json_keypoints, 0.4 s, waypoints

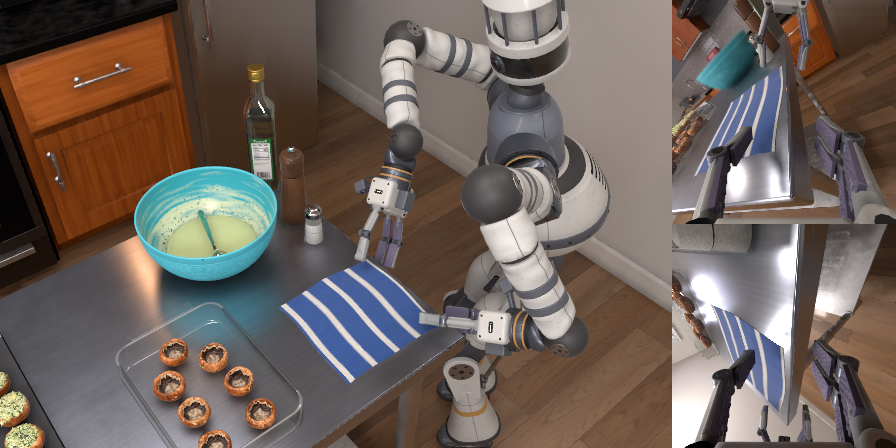R 294 277 11, 19 67 -71, -53 -54 -65, 72. L 165 413 0, 82 -40 -40, -57 -57 -60, 78. Camera 260 1241 961, 8 -74 -67, -99 -11 0
{"right": {"points": [270.8, 195.8, 96.8, 318.6, 301.4, 41.3, 269.4, 252.1, -18.7]}, "left": {"points": [66.2, 460.9, 48.0, 137.1, 384.8, -29.5, 192.9, 440.6, 29.4]}}

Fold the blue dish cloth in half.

{"right": {"points": [271.1, 196.2, 88.4, 318.9, 301.8, 32.9, 269.8, 252.3, -27.1]}, "left": {"points": [66.2, 461.3, 48.0, 136.9, 385.1, -29.6, 192.9, 440.9, 29.0]}}
